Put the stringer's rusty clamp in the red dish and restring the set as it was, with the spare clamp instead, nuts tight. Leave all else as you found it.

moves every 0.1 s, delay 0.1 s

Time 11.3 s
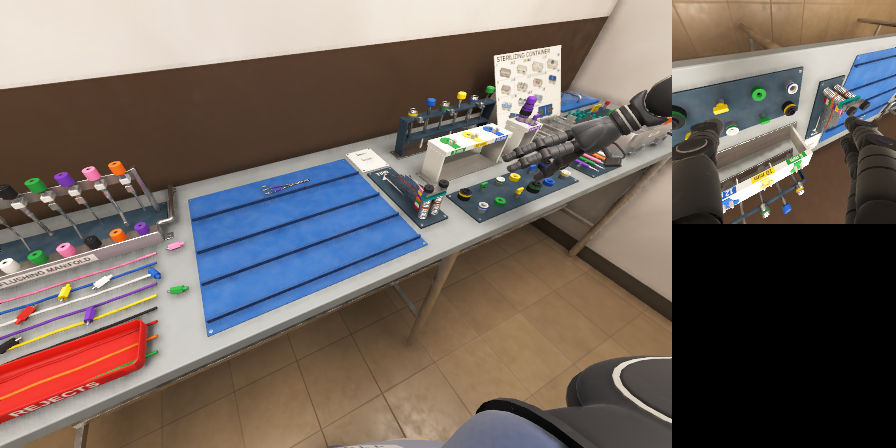C544 R625599404443578524420452464153t500408677i515590678m485590678e691533272 E486544

R474496506503497504500e500517510
R474495507503497504500e499517512
R473496507502496504500e499517515
R472497506502496504500e497514515
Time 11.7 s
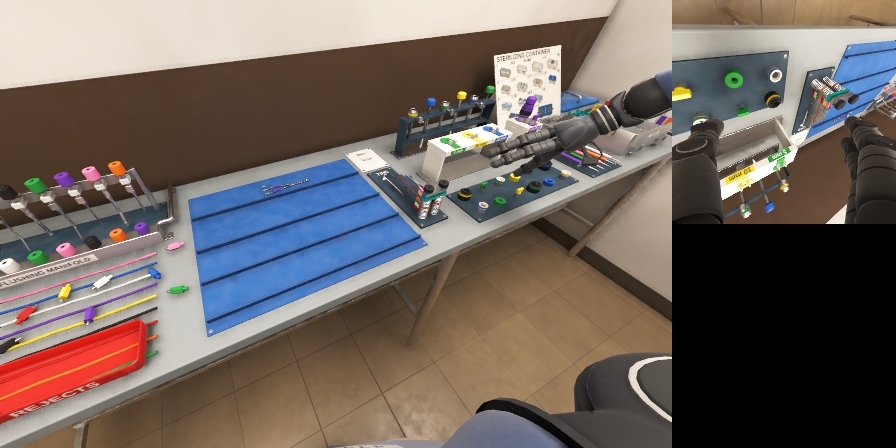C544 R614598407436573524425449458153t500408677i515590678m485590678e691541276 E486544

R471498505501496504500e497515516
R470497504501496504500e496515517
R469498503500496503500
R468498503499496502500
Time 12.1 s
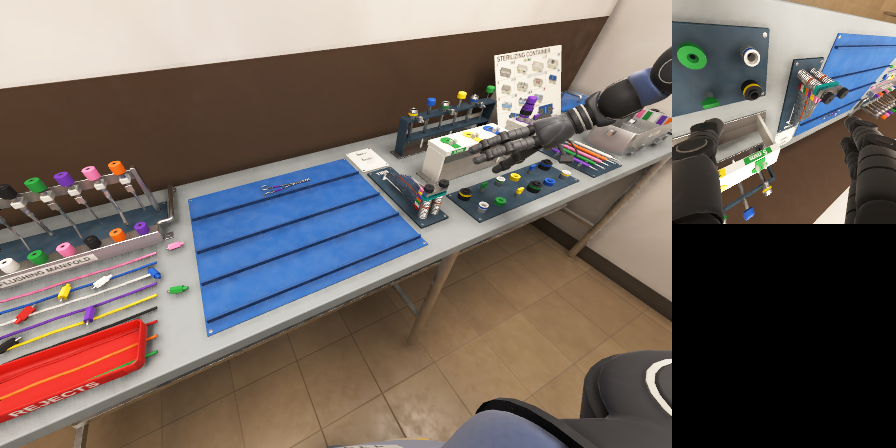C544 R602597410431569521431445452153t500408677i515590678m485590678e689548284 E486544

R468499502499496502500
R468498502499496502500
R468497501499496501500e493508521
R468497501499496501500
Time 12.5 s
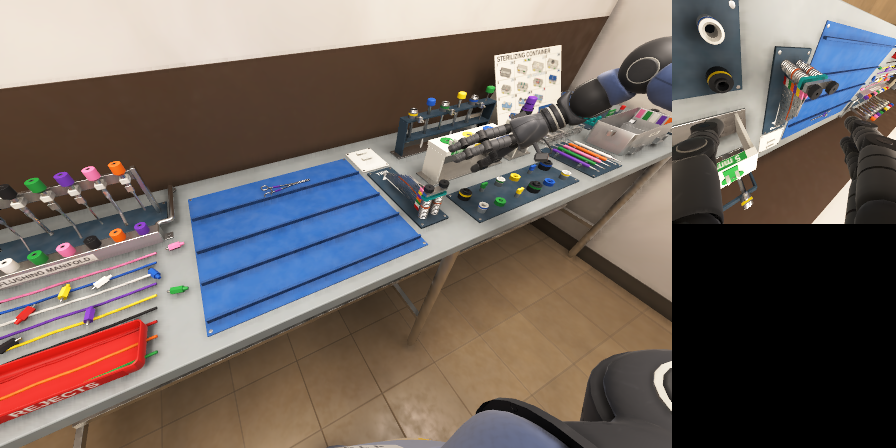C544 R586597411427567515436442449153t500408677i515590678m485590678e686553295 E486544

R468497500499496500500
R468497499498496500500
R469495499498495500500e491499523
R470496499499495499500e490491520
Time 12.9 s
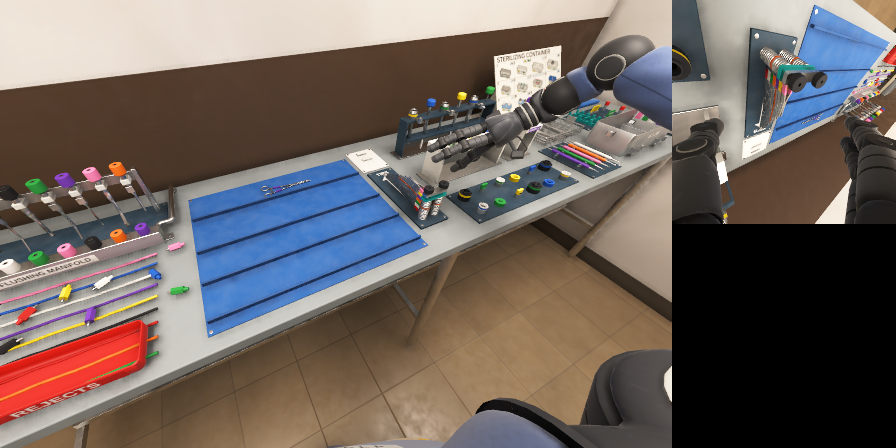C544 R574597411426567510439441447153t500408677i515590678m485590678e682557303 E486544

R466493497499495498500e489488523
R462494497498495497500e486489528
R463496497497495497500e486490529
R469497496497496496500e487492526
